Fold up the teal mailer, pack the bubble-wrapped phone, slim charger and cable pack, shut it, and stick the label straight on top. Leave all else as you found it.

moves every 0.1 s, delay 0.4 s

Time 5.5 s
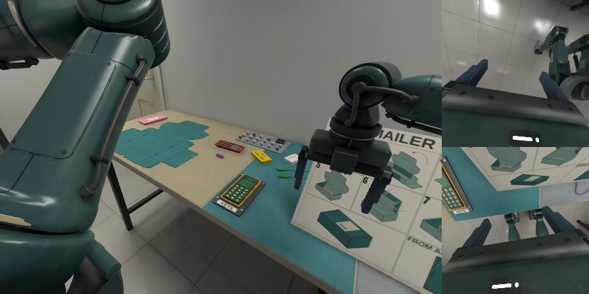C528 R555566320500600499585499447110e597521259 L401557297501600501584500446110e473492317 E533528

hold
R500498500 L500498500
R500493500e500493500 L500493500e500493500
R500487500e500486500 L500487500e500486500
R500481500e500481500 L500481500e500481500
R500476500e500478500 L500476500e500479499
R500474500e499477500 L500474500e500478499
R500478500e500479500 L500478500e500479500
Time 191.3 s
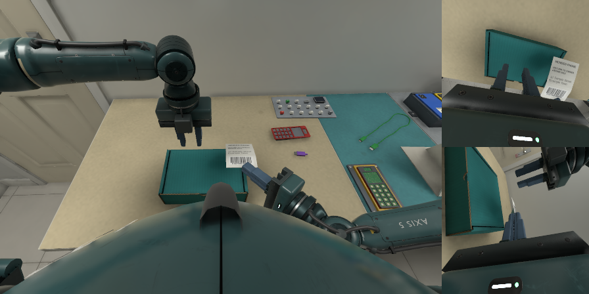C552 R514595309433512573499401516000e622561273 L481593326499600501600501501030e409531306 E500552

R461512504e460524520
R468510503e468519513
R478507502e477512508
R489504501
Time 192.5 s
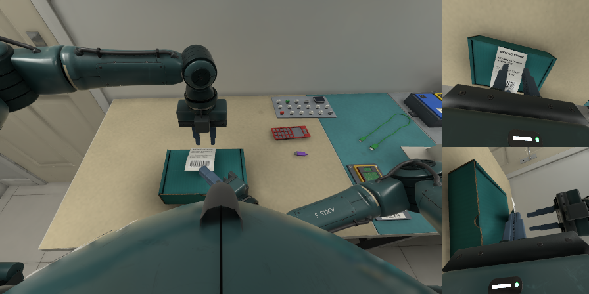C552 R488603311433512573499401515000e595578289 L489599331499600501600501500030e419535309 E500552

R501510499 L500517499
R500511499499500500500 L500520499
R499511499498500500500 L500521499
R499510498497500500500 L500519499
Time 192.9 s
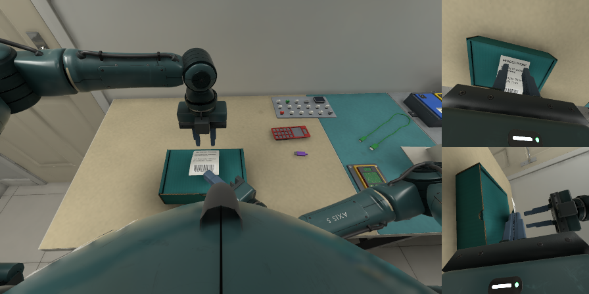C552 R491602307431512571499401516000e599577287 L489601332499600501600501500030e419536309 E500552

R500509497496500500500e498500501 L500518499
R500509497496500500500 L500517499
R500508498496500499512 L500515499
R500504499496500499500 L500509499
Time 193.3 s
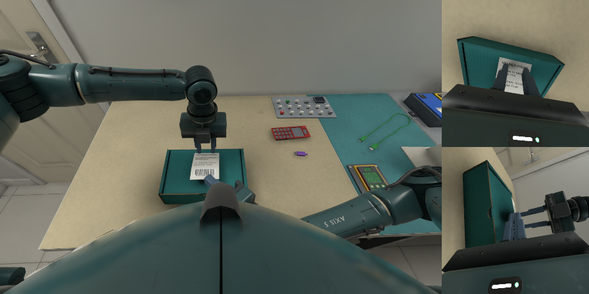C552 R491607307431514571499402518000e599579286 L489610331499600501600501500030e419540309 E500552

R500500500497500500500
hold
R501499500
R503499494500496501500
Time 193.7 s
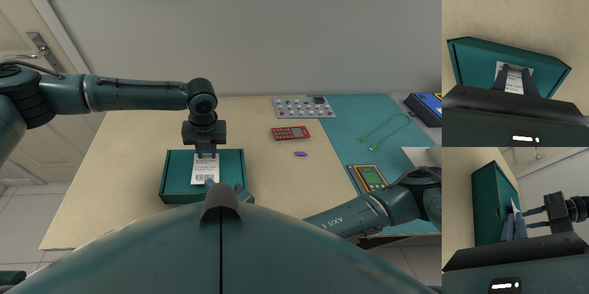C552 R491611306431518570498403523009e599579286 L489615331499600501600501500029e420544310 E500552

R506499488500492502500
R508500484500489503500
R507501481501488503500
R502505477502490503500e509498493
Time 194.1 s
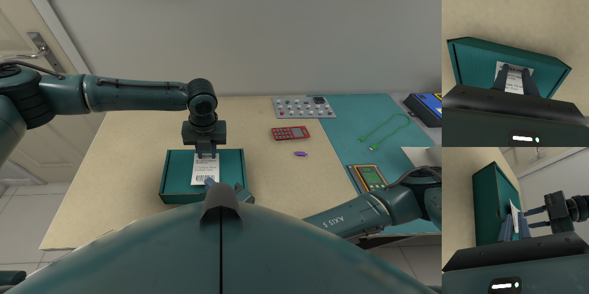C552 R491610305431519569498403525012e599579286 L489615331499600502600501500029e420544310 E500552

R496510475502492503500e500505497
R493518485501493502500
R492524498500494501500
R492519510500496501500 L500508496
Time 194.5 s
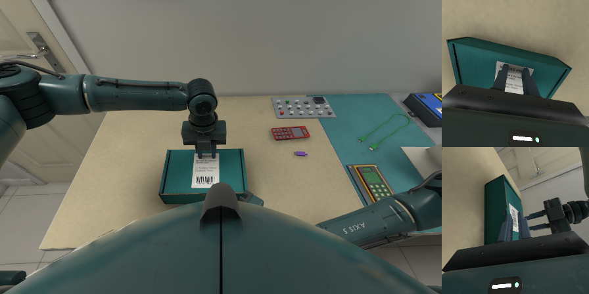C552 R494610297420515558498403524012e606575283 L489615331499600502600501500029e420544310 E500552

R494511517 L500507490e500500500
R496504515 L499507480
R499501509 L499507472
L499507466
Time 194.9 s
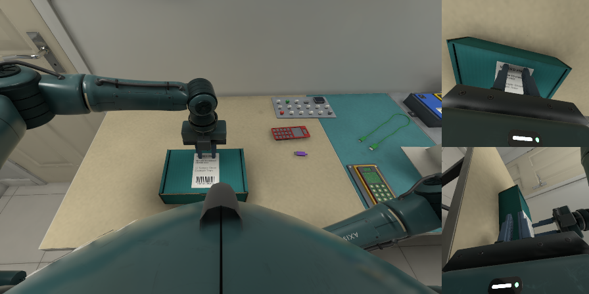C552 R491618292414512550499402522012e605578282 L489615331499600502600501500029e420544310 E500552

L499506464
L499506463
L499506464
L499505468e500503499
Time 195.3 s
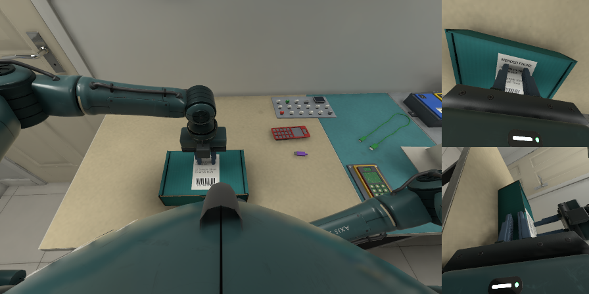C552 R490620296413512548499403522012e602578284 L489615324499600503600501500030e418543309 E500552

L499505473e501501500
L499504482
hold
hold
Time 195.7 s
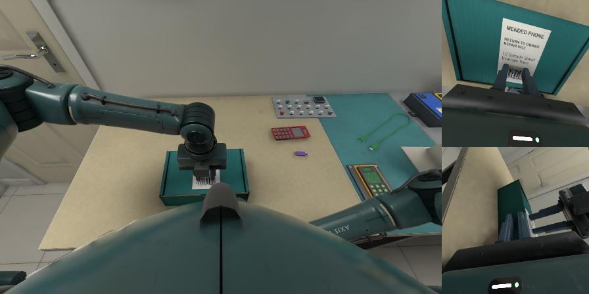C552 R490620296413512548499402522012e602578284 L489615311499600503600501500030e416544308 E500552

L500504496
hold
hold
R505498495500499500504 L500493500498501500505
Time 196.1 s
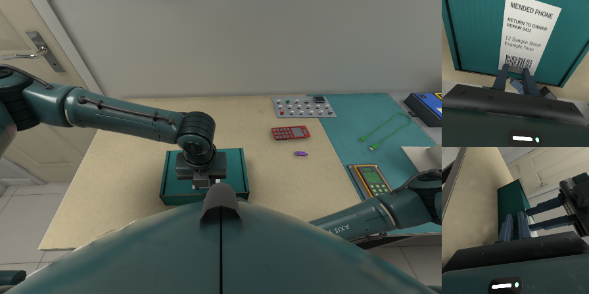C552 R490620297413512549499402522012e602578284 L489615306499600502600501500030e416544308 E500552

R512496488500497501514 L500481505498501500519
R520490485500494501500 L500466513
R527484487500492502512 L500460515500500500513
R531479491500491502500 L500465514
R532478495500491502507e533467479 L500476510
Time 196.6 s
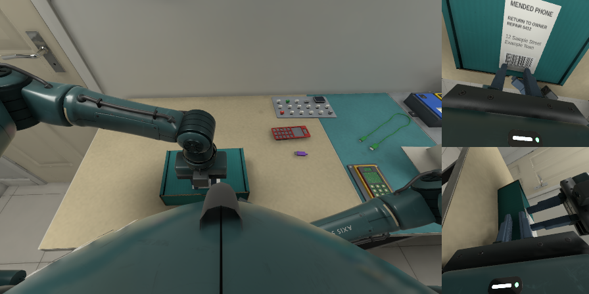C552 R491619295413512547499402522020e603577283 L489613306499600501600501499039e417543308 E500552

R526481498500493502500e526473480 L499487506
R519487498500495501500e516480486 L500496502
R509493499e508489493
Re502497499
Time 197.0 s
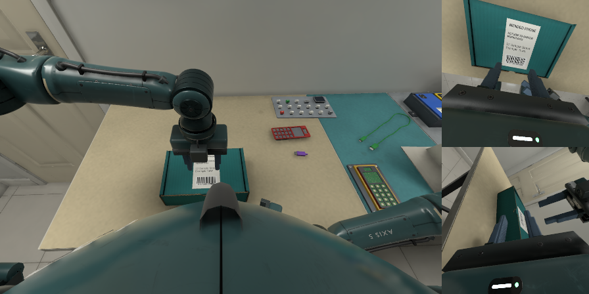C552 R503612290408509537499402522041e615567279 L489598312499600501600501499056e415536308 E500552

hold
hold
R500500500
hold
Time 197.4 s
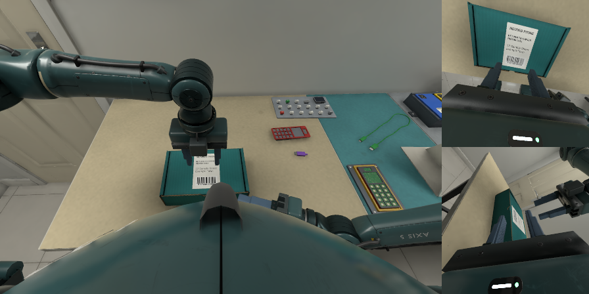C552 R510607290405508531499403522042e623558272 L489596313499600501600501499056e415534308 E500552

hold
hold
hold
hold
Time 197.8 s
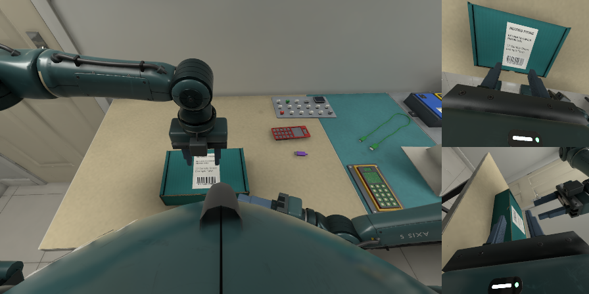C552 R510607290405508531499402522042e623558272 L489596313499600501600501499056e415534308 E500552

hold
hold
hold
hold
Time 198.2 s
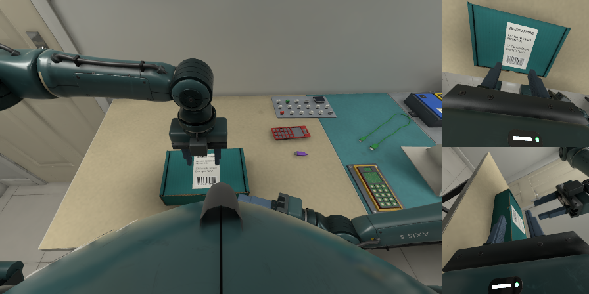C552 R510607290405508531499402522042e623558272 L489596313499600501600501499056e415534308 E500552

done
